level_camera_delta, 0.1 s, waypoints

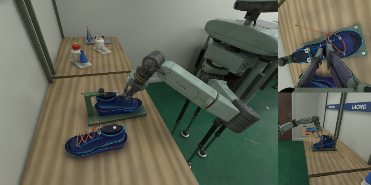R -22 442 512, -41 89 22, 91 41 2, 9. Base. Camera 577, 6 64 77, 100 -10 0

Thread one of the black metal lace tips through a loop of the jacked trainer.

R503490497500500500501 B500500500
